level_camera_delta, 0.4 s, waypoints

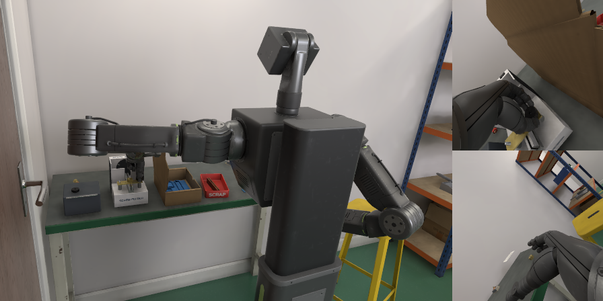R 327 563 1215, -64 -6 76, 77 -4 64, 81, tips 13 -10 103, 18 89 104, 3 90 105, -11 90 102, -24 88 86. L -288 553 1156, 0 100 0, 23 0 -97, 20, tips 13 -22 105, 20 -55 105, 5 -55 106, -8 -33 55, -18 -32 50. Base. Camera 653, 3 34 94, 100 -8 0

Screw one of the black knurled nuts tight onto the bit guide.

R500500500i500500500r500500500 L499502499499567500482t501485495i499506498m500506497r500500497l501500498 B500500500
